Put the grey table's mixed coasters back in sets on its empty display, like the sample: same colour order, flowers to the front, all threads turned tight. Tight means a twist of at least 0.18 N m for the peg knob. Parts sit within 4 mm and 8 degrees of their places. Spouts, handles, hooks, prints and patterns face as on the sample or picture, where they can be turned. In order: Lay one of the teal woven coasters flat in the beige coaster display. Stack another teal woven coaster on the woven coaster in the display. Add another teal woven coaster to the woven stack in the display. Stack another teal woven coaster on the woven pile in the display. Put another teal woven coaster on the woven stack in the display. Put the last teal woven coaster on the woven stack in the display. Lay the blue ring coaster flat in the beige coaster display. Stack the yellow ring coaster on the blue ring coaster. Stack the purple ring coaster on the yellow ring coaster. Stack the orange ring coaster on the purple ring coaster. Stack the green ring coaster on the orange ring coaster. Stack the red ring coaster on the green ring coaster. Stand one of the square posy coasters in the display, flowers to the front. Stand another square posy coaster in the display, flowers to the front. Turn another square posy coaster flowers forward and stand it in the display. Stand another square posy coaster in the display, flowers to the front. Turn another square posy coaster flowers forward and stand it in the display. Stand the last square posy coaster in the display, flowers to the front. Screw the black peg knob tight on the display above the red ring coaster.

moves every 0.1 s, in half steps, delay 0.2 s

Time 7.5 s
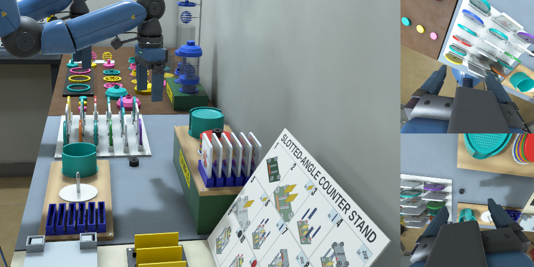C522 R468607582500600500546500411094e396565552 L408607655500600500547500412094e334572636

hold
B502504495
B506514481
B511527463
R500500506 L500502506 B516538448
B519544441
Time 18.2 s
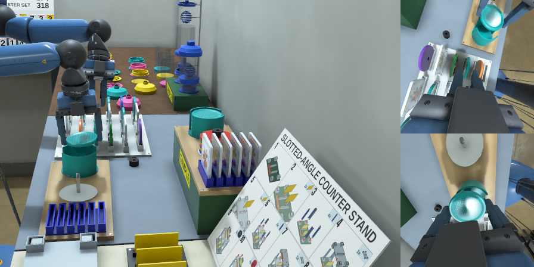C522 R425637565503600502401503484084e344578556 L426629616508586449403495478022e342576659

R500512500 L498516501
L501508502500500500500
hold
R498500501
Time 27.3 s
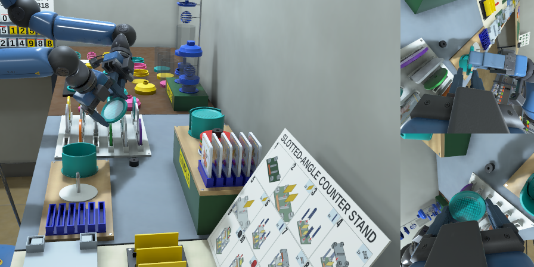C522 R443625593545574549447567448084e336578555 L440617609497564423447434447022e363568660

R458524445476540542500 L498526579521534463500
R456524445475542544500 L500526579523536463500
R454524444475542544500 L502526578523536461500
R454522446476540544500 L502526578523534461500
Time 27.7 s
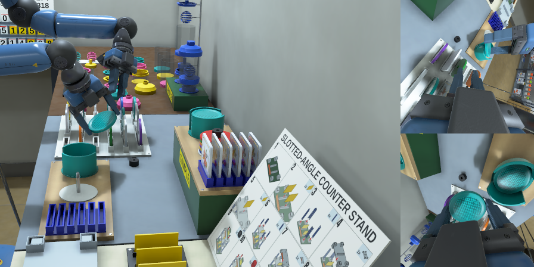C522 R434630582532591526419541458084e337578555 L440621627498575434421459455022e361569663

R458522453479536539500 L501526574522532465500
R465522462482530534500 L502526568520530468500
R479524477489518522500 L501528549514522476500
R491524490494508510500 L499530527509512487500
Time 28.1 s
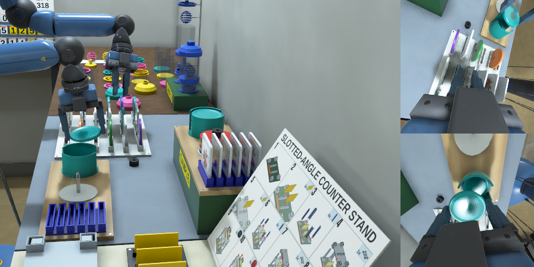C522 R425636571507600504402508480084e343578556 L441627643505585447404489473022e358570666

R497518495 L501524510505504495500
R499512498 L501516504
R498506501 L500508500500500500500
hold
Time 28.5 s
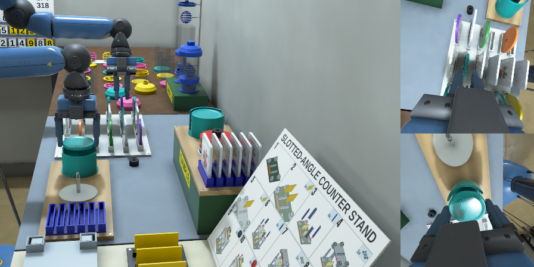C522 R423640568500600500401500486084e344578556 L441633649509587451402500481022e357571667

hold
hold
R502504499 L500506500
R502512499 L500516500
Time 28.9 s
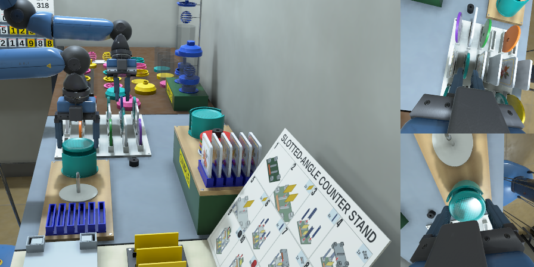C522 R423641568500600500401500486084e344578556 L441633649509587451402500481022e357571667

R502524499 L502530499
R502538499 L502542499
R502548499 L500542500
R500550500 L501536502
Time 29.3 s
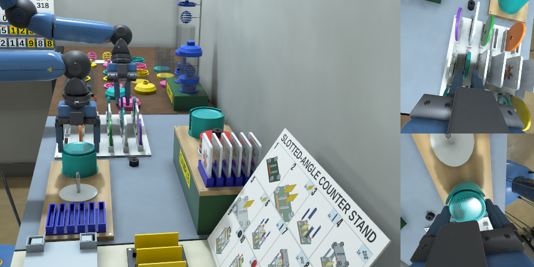C522 R423646568500600500401500486084e345578556 L441640649509587451402499481022e359570667

R500538500 L502524501499500498500
R500522500500500500510 L500512500499500498478
L498504501
R498500501 L498502501
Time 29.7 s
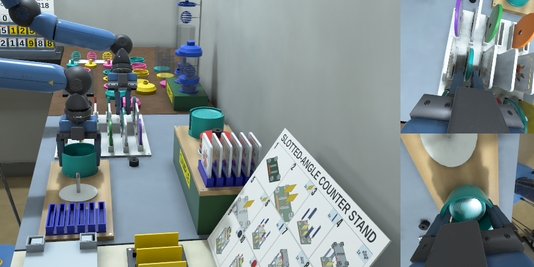C522 R423655568499600500401500486084e347578557 L441646649510586451402500481022e361569667

hold
hold
hold
R500496500 L500496500
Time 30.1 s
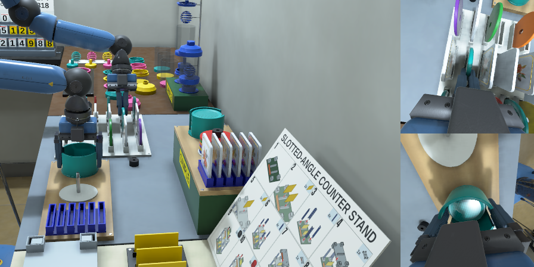C522 R423655568500600500401500486094e346578557 L441646649510586451402500481008e361569667

R500484500 L500484500
R500468500 L499468498
R501442502501498498500 L499436498
R503424505503496495500 L499408496501500502500
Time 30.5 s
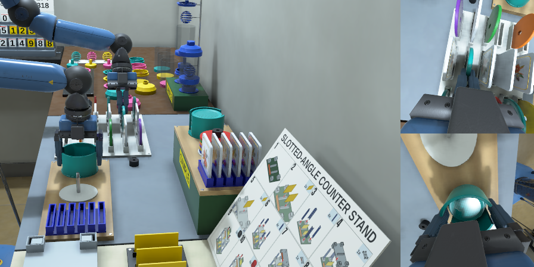C522 R423651568500600500401500486094e346578556 L441642649510587451402500481008e360569667

R510426514507488486500 L498406484496494507500
R517438524513478478500 L499422465490486515500
R523450533517472471500 L500452438484476527500
R529458538518468466500 L501482417479468537500
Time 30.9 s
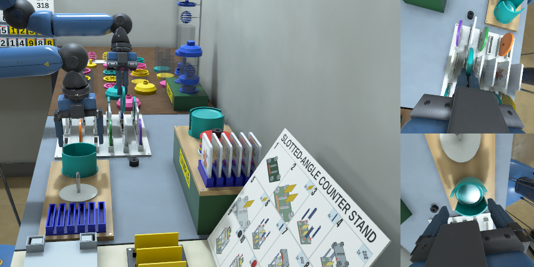C522 R426636571510599506403511477094e341578556 L441624645508585449403494476008e357571666

R529462540520466466500 L501498404474464542500
R529460540520466466500 L502500400474462542500
R527460540519468464500 L500502401475460544500
R525458541519468464500 L501502402474460542500
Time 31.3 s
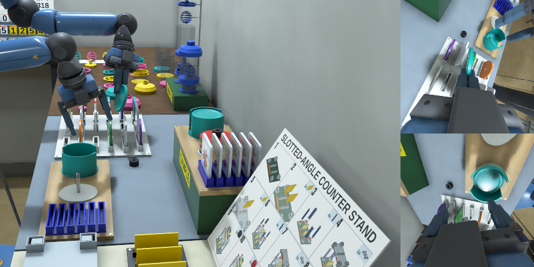C522 R432627580531592525418539458094e335578555 L441622625498576435419461456008e363568662

R523458541520468466500 L501500411477464537500
R523462541518470466500 L500496423482470532500
R522476536514476474500 L496492447489482520500
R520492530510482483500 L492488471494490508500
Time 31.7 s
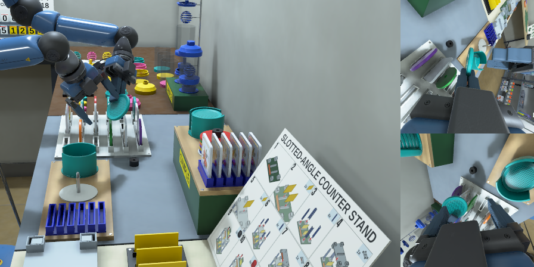C522 R437618589545577546444564448094e332577555 L441622606497564423448433447008e366566658

R516502521 L493490488497496503500
R507508512501498498500 L496492493
R502506508
hold
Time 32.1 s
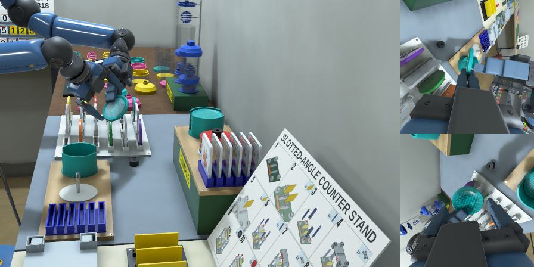C522 R441618594547571553453571447094e334578555 L440620601497561421453429447008e364567657

hold
R499500498
hold
hold
hold
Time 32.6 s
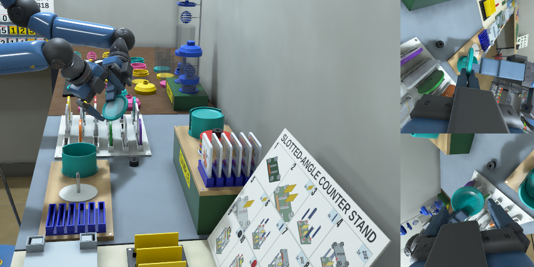C522 R441618594547571553453571447094e334578555 L440620601497561421453429447008e364567657

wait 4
R502502501
R505508505
R510514508
R513518509
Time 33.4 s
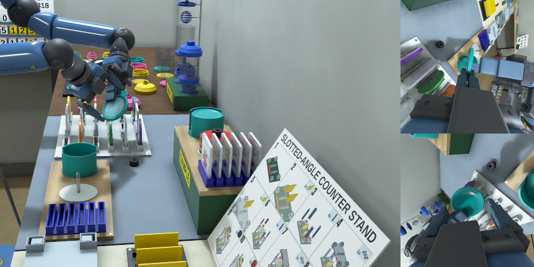C522 R442619595547571553453571447094e335578555 L440620601497561421453429447008e364567657

R511514510
R506510509500500500460
R501504504500500500460
R500500500500500500460
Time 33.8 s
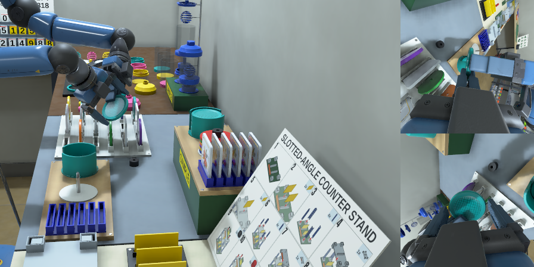C522 R444622596547571553453571447094e337578555 L440620601497561421453429447008e364567657

hold
hold
R500500500500500500460
R500500500500500500490 L500500500500500500514
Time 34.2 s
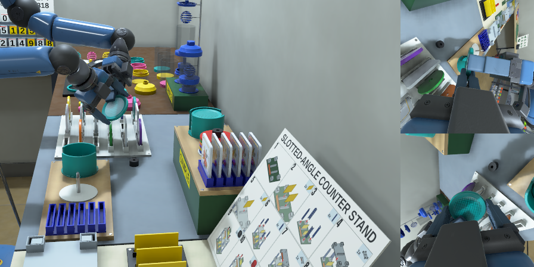C522 R444622596546571553453571447084e337578555 L440620601497561421453429447008e364567657

R500500500500500500490
R498498501500500500490
hold
hold
R500500500
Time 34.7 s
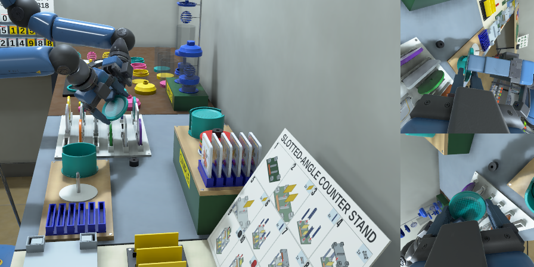C522 R444622597546571553453571447084e337578555 L440620601497561421453429447022e364567657

L499498502
R501502496 L498490517
R497506488501502502500 L493484535501502498500
R490514478496508509500 L478486566507510488500
R482522465490518517500 L460494591513520478500
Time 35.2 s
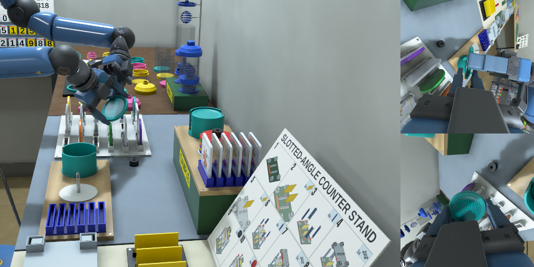C522 R444623595546571553453570447084e337578555 L440618605497562421452430447022e362568658

R471524454483528529500 L444506606515526471500
R461524448477536539500 L433520613518530468500
R456524445476540542500 L431526614522534465500
R456524443476542544500 L432526616521534463500
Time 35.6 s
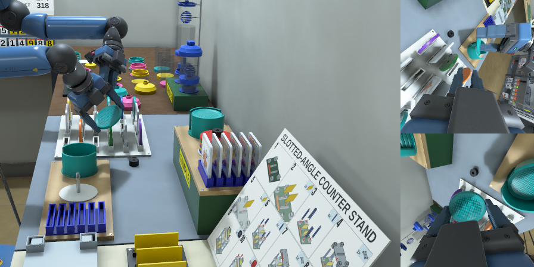C522 R438628586539585536430552452084e336578555 L428619627498571429431448450022e350573664

R456524443475542544500 L432526616522534465500
R456522445475540544500 L433526613522534465500
R460522453479536539500 L435526613522532465500
R465522462482530532500 L437526606520530468500
